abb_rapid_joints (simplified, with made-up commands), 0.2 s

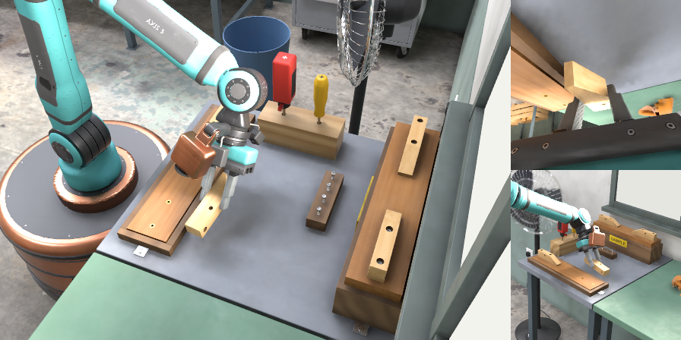R joints -1 3 112 -40 69 104, 667 -119 59, 4 -60 -80, 100 7 0, 36. Camera 1087 -575 800, -39 56 -73, 84 54 -3
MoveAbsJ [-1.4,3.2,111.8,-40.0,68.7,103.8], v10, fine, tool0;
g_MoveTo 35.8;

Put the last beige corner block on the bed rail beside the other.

MoveAbsJ [1.5,4.0,107.0,-27.8,71.9,101.7], v300, fine, tool0;
g_MoveTo 0.0;
